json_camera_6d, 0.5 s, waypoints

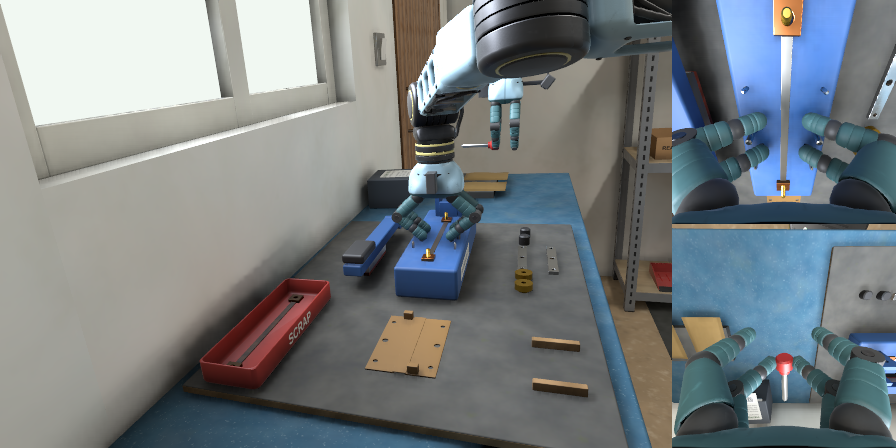R 355 -175 1006, 10 95 30, -35 31 -88, 57, tips 19 -37 131, 19 37 131, -19 16 131, -19 -16 131. L 168 29 785, 10 96 28, 93 1 -36, 30, tips 18 23 109, 19 -23 109, -19 -22 109, -19 23 109. Base. Camera 336, -10 -95 -30
{"right": {"position": [0.355, -0.175, 1.006], "rotation": [0.933, 0.015, -0.360, -0.346, 0.315, -0.884], "gripper": 0.057, "thumb": [0.019, -0.037, 0.131], "index": [0.019, 0.037, 0.131], "middle": [-0.019, 0.016, 0.131], "ring": [-0.019, -0.016, 0.131]}, "left": {"position": [0.168, 0.029, 0.785], "rotation": [0.346, -0.296, 0.890, 0.933, 0.009, -0.360], "gripper": 0.030, "thumb": [0.018, 0.023, 0.109], "index": [0.019, -0.023, 0.109], "middle": [-0.019, -0.022, 0.109], "ring": [-0.019, 0.023, 0.109]}, "base": [0.000, 0.000, 0.000]}

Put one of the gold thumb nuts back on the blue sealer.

{"right": {"position": [0.355, -0.175, 1.006], "rotation": [0.933, 0.015, -0.360, -0.346, 0.315, -0.884], "gripper": 0.058, "thumb": [0.019, -0.037, 0.131], "index": [0.019, 0.037, 0.131], "middle": [-0.019, -0.001, 0.124], "ring": [-0.019, 0.001, 0.124]}, "left": {"position": [0.189, 0.019, 0.745], "rotation": [0.358, -0.262, 0.896, 0.930, 0.018, -0.366], "gripper": 0.030, "thumb": [0.019, 0.024, 0.109], "index": [0.019, -0.023, 0.109], "middle": [-0.019, -0.023, 0.109], "ring": [-0.019, 0.022, 0.109]}, "base": [0.000, 0.000, 0.000]}
